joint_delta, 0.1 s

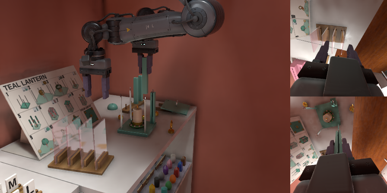R joints 8 13 -84 113 43 -104 116, 173 39 287, 0 0 -100, -96 -28 0, 23. L joints -38 -4 2 125 33 -87 -111, 200 290 245, 0 0 -100, -96 -28 0, 56. Torso joints 786. Base. Camera -462 950 522, 55 -78 -30, -82 -57 0

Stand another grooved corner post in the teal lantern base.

R491497506488500513490488 B500500500
